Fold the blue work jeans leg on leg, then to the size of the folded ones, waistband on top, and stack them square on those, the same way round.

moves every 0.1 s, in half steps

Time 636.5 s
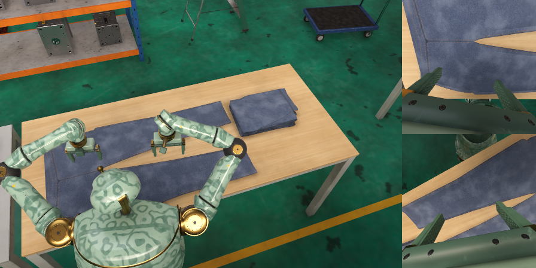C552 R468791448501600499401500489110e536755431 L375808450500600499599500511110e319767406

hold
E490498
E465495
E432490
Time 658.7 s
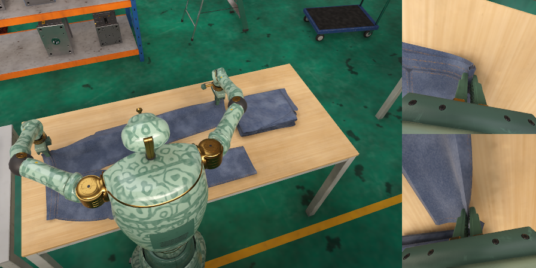C552 R527845577500600500467500595005e546776508 L307849485500600500467500594007e327770419

R514428471 L503450478
R515424463 L505448474
R518428455 L508450471
R518436453 L508456471e494476462
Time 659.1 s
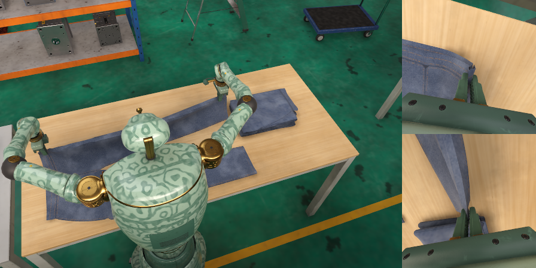C552 R530830570500600500467500595005e557769502 L308839480500600500467500594007e325765411

R520444454 L508460471
R520452454 L509464469
R519456451 L507468468e493504458
R520458448 L507470468e493502464
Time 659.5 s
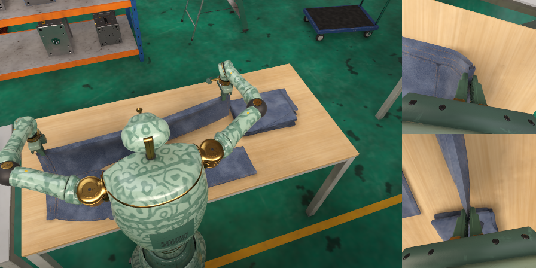C552 R533819559500600500467500595005e566766494 L310831474500600500467500594007e323763403

R520464448 L507474468e495496465
R519472451 L509476469500500500500
R516480459 L507484473
R513486469 L505488480
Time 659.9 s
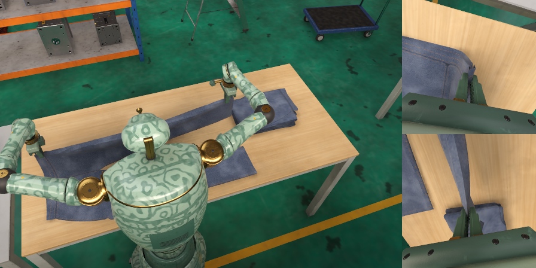C552 R537813549500600500468500595005e573767486 L312827467500600500467500594007e323763396

R508492482
L498496495
hold
hold
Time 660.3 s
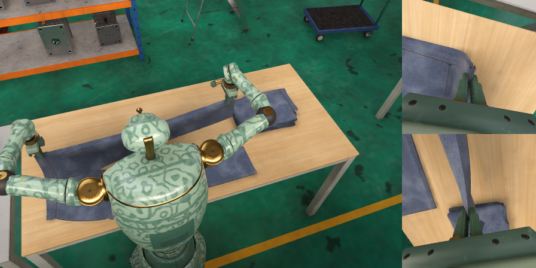C552 R538813547500600500468500595005e575767485 L313826466500600500467500595007e323763394

hold
L498498499
hold
hold
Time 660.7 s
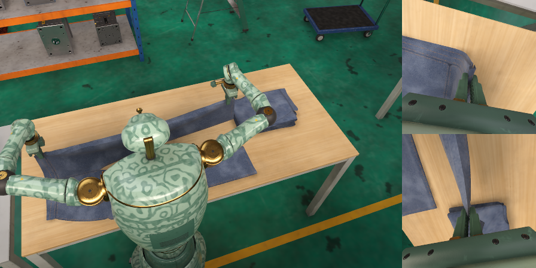C552 R538813547500600500468500595005e575767485 L313826466500600500467500595007e323763394

hold
hold
hold
hold
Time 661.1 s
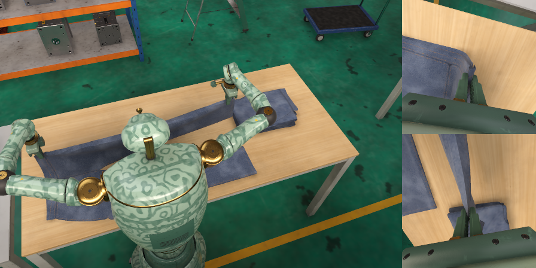C552 R538813547500600500468500595005e575767485 L313826466500600500467500595007e323763394

hold
hold
hold
hold
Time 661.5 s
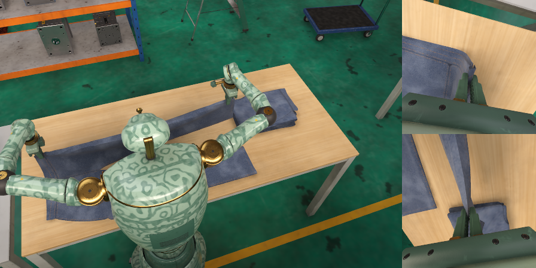C552 R538813547500600500468500595005e575767485 L313826466500600500467500595007e323763394

hold
hold
hold
hold
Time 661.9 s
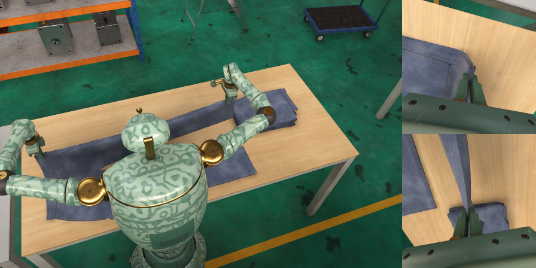C552 R538813547500600500468500595005e575767485 L313826466500600500467500595007e323763394

hold
hold
hold
hold
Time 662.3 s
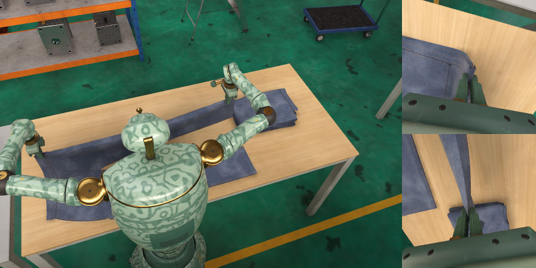C552 R538813547500600500468500595005e575767485 L313826466500600500467500595007e323763394

hold
hold
hold
hold
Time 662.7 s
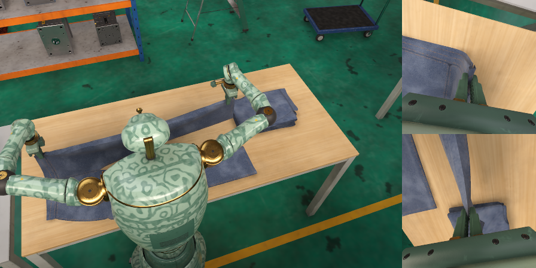C552 R538813547500600500468500595005e575767485 L313826466500600500467500595007e323763394

hold
hold
hold
hold
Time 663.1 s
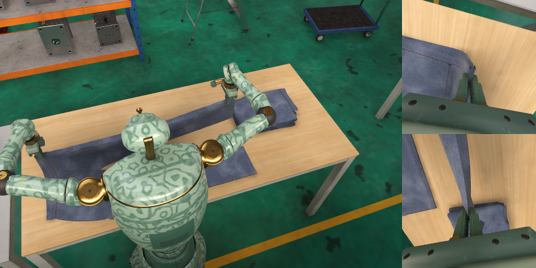C552 R538813547500600500468500595005e575767485 L313826466500600500467500595007e323763394

hold
hold
B499500500
B490501500
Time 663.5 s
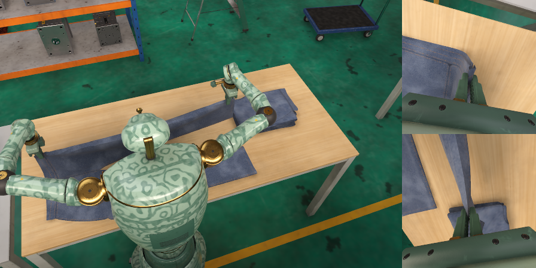C552 R538813547500600500467500595005e575767484 L313827466500600500467500595007e323763394

B475501499
B461502499
B452503500
B449503499
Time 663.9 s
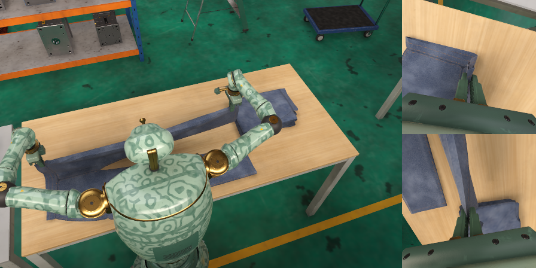C552 R543813532500600500468500595005e580767470 L318826451500600500467500595007e328763380

B452503499
B460502499
B473501499
hold
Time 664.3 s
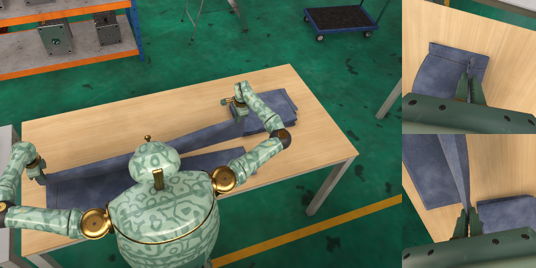C552 R550812514500600500468500595005e586767453 L324826435500600500468500595007e333763364

hold
R498502506 L498502506
R501498498500500500500 L501498498500500500500
hold
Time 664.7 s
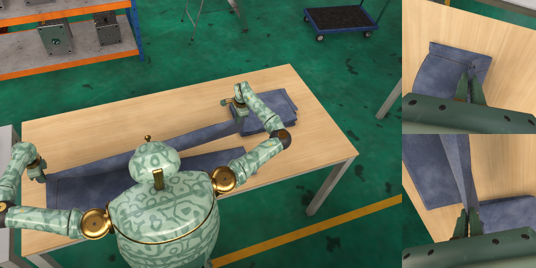C552 R549813515500600499468500595005e586767453 L324827436500600500468500595007e334763364

hold
hold
hold
hold
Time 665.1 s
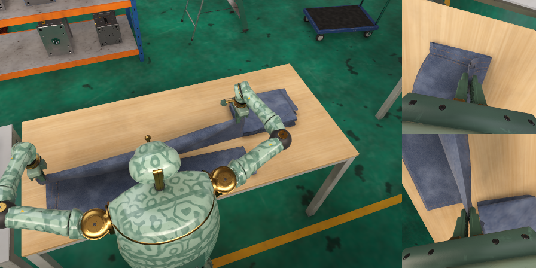C552 R549813515499600499468500595005e586767453 L324827436501600500468500595007e334763364

hold
hold
hold
hold
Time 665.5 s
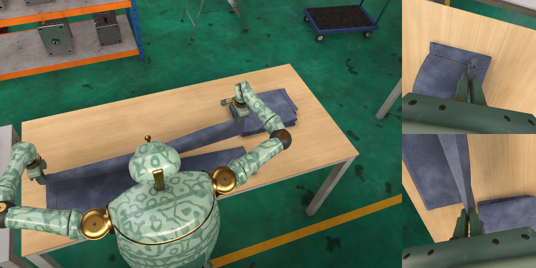C552 R549813515499600499468500595005e586767453 L324827436501600500468500595007e334763364

hold
hold
hold
hold
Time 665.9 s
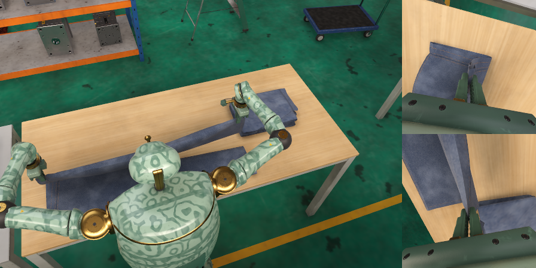C552 R549813515499600499468500595005e586767453 L324827436501600500468500595007e334763364

hold
hold
hold
hold
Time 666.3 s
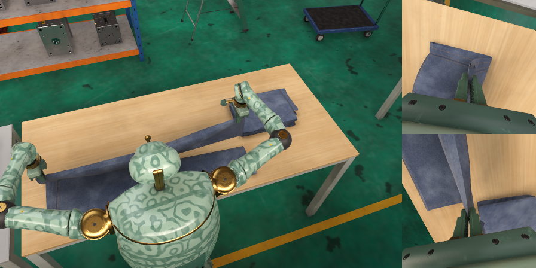C552 R549813515499600499468500595005e586767453 L324827436501600500468500595007e334763364

hold
hold
hold
hold
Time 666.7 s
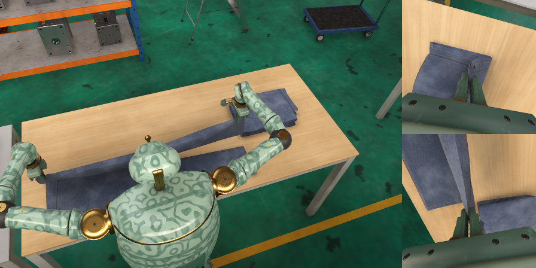C552 R549813515499600499468500595005e586767453 L324827436501600500468500595007e334763364

hold
hold
hold
hold
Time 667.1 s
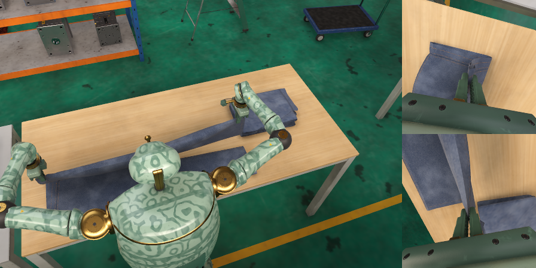C552 R549813515499600499468500595005e586767453 L324827436501600500468500595007e334763364

hold
hold
hold
hold
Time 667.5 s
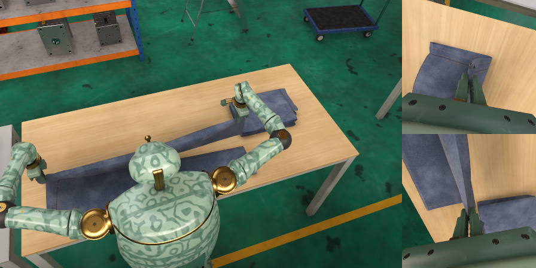C552 R549813515499600499468500595005e586767453 L324827436501600500468500595007e334763364

hold
hold
hold
hold
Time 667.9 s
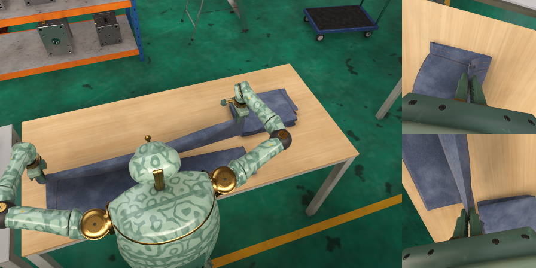C552 R549813515499600499468500595005e586767453 L324827436501600500468500595007e334763364

hold
hold
hold
hold
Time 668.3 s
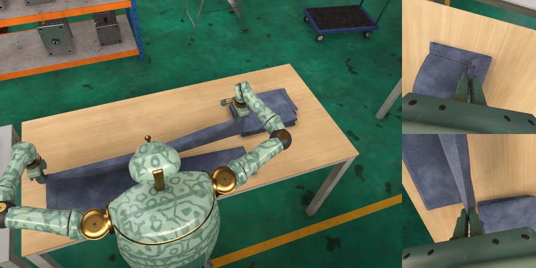C552 R549813515499600499468500595005e586767453 L324827436501600500468500595007e334763364

R504506493508500503500 L499502491508500503500
R507516485514500503500 L501506485513500506500
R510526476520500505500 L503508478518498508500
R514532471525500506500 L504514476524498510500
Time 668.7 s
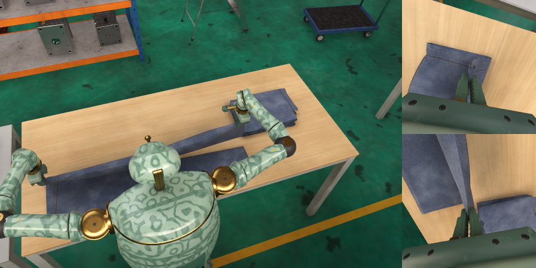C552 R550818511496599511468489594005e591771446 L325829432496599511467489594007e333766356

R516538465529500508500 L505520472528500512500
R516540459529498508500 L506522470530500510500
R519542451528498510500 L506526468530498510500
R520546448530500510500e522554385 L506530468528498512500
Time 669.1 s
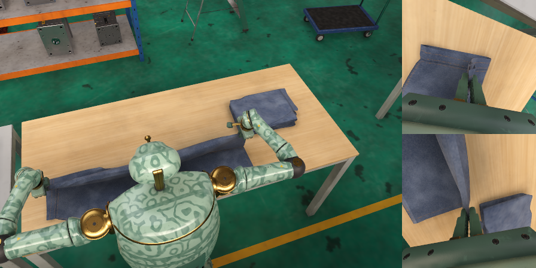C552 R553826503490595529468470590005e599780427 L327834427490595529469469590007e336775338

R524548443530500510500 L508534469528500512500e531540422
R522546440528500510500 L508538469530500512500
R521546444527500509500 L505540472528500512500
R519544451525500508500 L504534476525500508500e533518446
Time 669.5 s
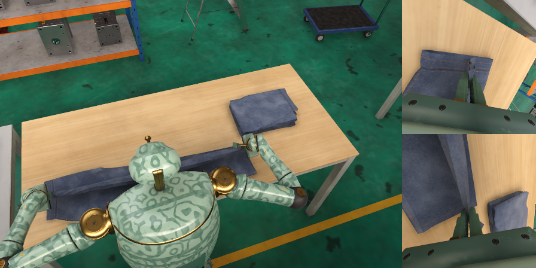C552 R558837491483586548472449581005e599793399 L329842421483586548472449581007e343782323

R516544459520502505500e475526405 L505530479519500506500e522504459
R513542462514502503500e482502428 L505528480515500507500e518494472
R513540468509500503500e488488447 L501526485511500506500e512496483
R510534476509500503500e492484461 L500522487509500503500e510496484
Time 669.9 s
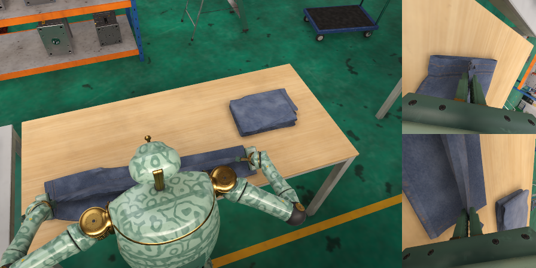C552 R560847482480579558474438574005e595795383 L330849417480578559474438574007e347782317

R508528484508500501500e494490473 L501516492508500503500e506498494
R506520487506500500500e495494484 L499510496e504500495
R504510493 L499504497e501500498
L499500497501498503500e501498498
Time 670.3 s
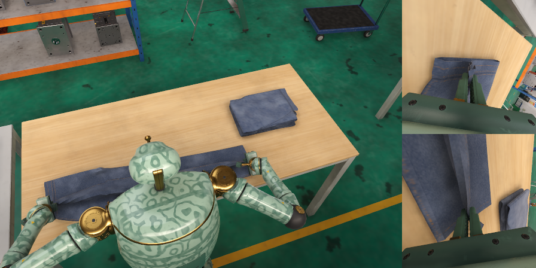C552 R561851480479576561475436572005e594793379 L330851416479577561475436573007e348782316

Le501496498
L498498499502500501500
hold
hold
hold
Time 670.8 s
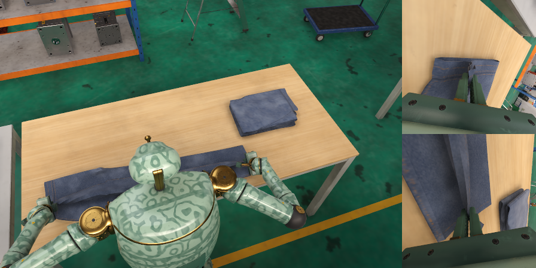C552 R561851480479576561475436572005e594793378 L331852416479576561475435572007e348781316

hold
hold
R503508499508500503500e496498488 L497504497508498503500e499500502
R504516495515500505500e494496479 L497510495515498505500e520522479
R504516493519500506500e493494477 L501512492518500508500
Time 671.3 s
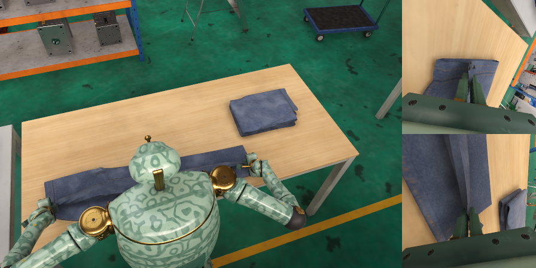C552 R561852480478574564475433570005e593793376 L330853416478574564475433570007e349783314

R504514493519500506500e494494479 L500510494518500508500
R504510495511502504500e496498488 L501508496511500504500
hold
hold
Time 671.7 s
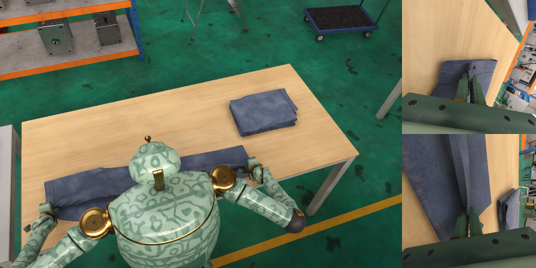C552 R562855478476566571479425562005e592792374 L331854415475566571478425562007e353788310

hold
R500498500500500500505 L498498499
R500496500500500500515e504490506 L498496499500500500513
R501496498e508480507 L498494499
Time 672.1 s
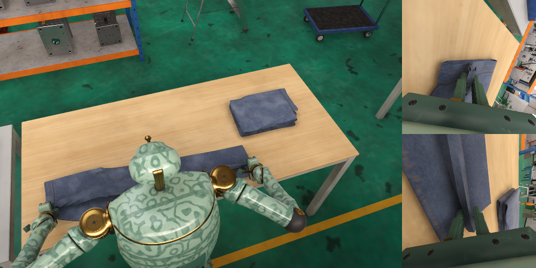C552 R562854478476566571479425563020e593791374 L331854415475566571478425562020e353788310

R501494498500500500510 L501494498502500501517
R500494500 L501494498
R501494498500500500503 L501494496500500500504
R503492491 L503492491
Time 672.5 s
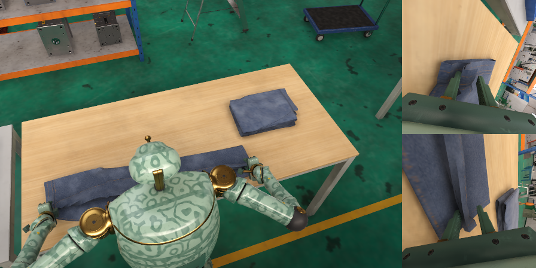C552 R562853478476566571479425563033e593789375 L331853414475566571478425562034e354788309

R506490481501500498503e503464491 L506490483500500500503
R510488472e500456487 L510488472
R512488466500498500504e496454480 L512488464500500500503
R511486468e496454482 L513486462
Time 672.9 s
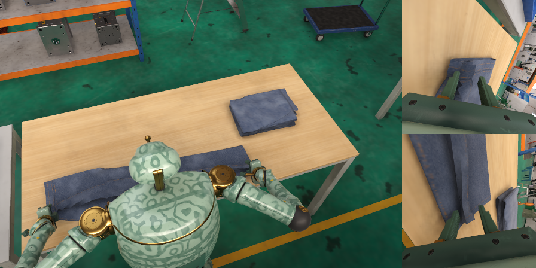C552 R564850471476566571478425562040e593780372 L333850408475566571478425562040e358785304

R509482473e496454488 L512482464
R506480481496500499500e498456493 L510478470494500498500
R504474489491500497500e501456504 L508476475489500496500
R503468492489500496500e503442516 L508470477487500496500
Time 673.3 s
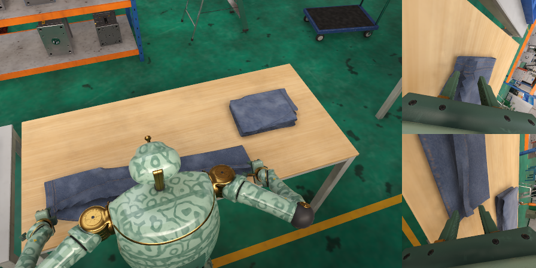C552 R565846468477569569477428565040e593770370 L335846402476569568477428565040e362777300

R504464495487500496500e504428525 L507462479489500496500
R502458494487500496500e498424525 L506456481489500496500
R501456496489500496500 L505456485489500496500
R501472498 L505472491
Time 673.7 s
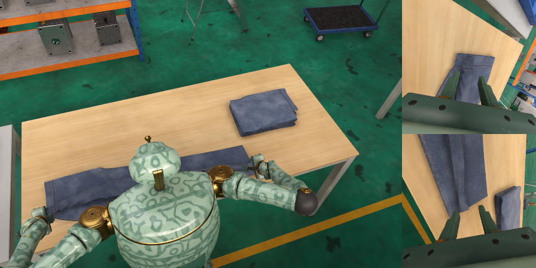C552 R566837467479577561475436572040e592754375 L337836397478576561475435572040e364764300

hold
L500500500500500500500
hold
B498500500
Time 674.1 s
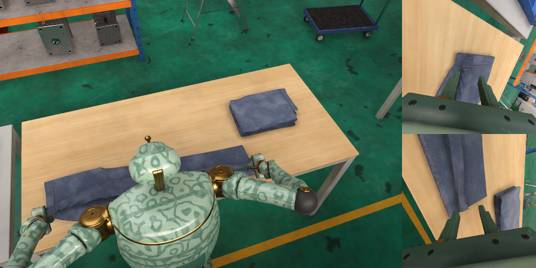C552 R566836467479576561475435572040e592752376 L337836397478576561475435572040e364763300

B490500497
L501498498 B476501492
B463502488
B459502486
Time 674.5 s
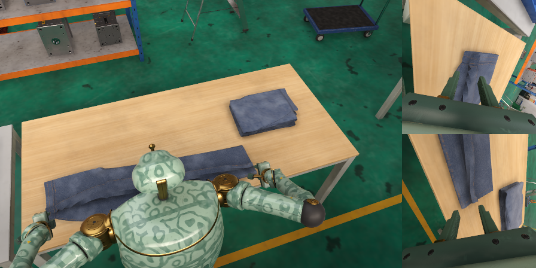C552 R571836456481576561476436573040e595752364 L341836391480576561476435572040e366763293

B464501487
B476500492
hold
hold
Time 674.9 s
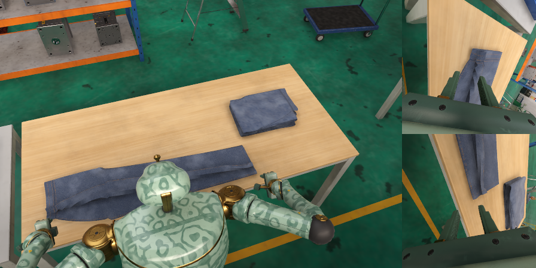C552 R578836443482576562478435573040e599752351 L345836384481576562478435573040e368763286

hold
hold
hold
hold
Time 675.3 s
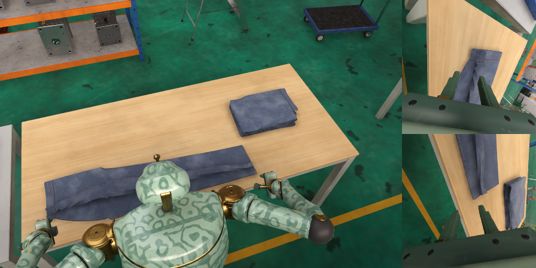C552 R577836443482576562478435573040e599752351 L345836384481576562478435573040e368763286

hold
R488500513495498496503 L499500510496504501503
R474500526491494495506 L502500521489506501507
R461500541486490492500 L503500534484510499500
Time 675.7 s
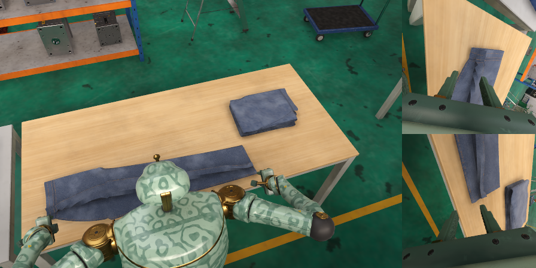C552 R574836447482580558474440575046e601755354 L345836388483579558481439577047e364762289

R453500549482488491505 L502502542481512501504
R447500553481488488500 L505502547479514500500
R445502553481488488504 L508500546477516500505
R444502550481486488500 L508500546477516500500
